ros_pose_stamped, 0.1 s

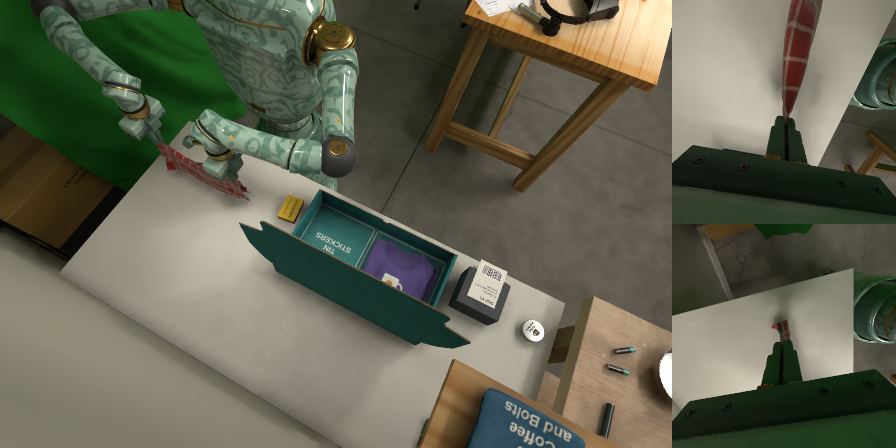R 439 -147 933, 0 -1 -100, -100 2 0, 2. L 441 114 934, 0 0 -100, -100 0 0, 2. Base. Camera 792 599 1864, -36 -17 -92, -46 89 2
right_pose: {position: {x: 0.4390, y: -0.1475, z: 0.9327}, orientation: {x: 0.701, y: -0.713, z: 0.001, w: 0.003}}
right_gripper: {position: 0.0020}
left_pose: {position: {x: 0.4405, y: 0.1142, z: 0.9343}, orientation: {x: -0.707, y: 0.708, z: 0.000, w: 0.001}}
left_gripper: {position: 0.0020}
base: {forward: 0.0000, left: 0.0000, turn_left: 0.000}

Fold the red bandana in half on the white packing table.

right_pose: {position: {x: 0.4174, y: -0.1474, z: 0.9442}, orientation: {x: 0.701, y: -0.713, z: 0.000, w: 0.005}}
right_gripper: {position: 0.0000}
left_pose: {position: {x: 0.4190, y: 0.1142, z: 0.9458}, orientation: {x: -0.706, y: 0.708, z: 0.001, w: 0.000}}
left_gripper: {position: 0.0000}
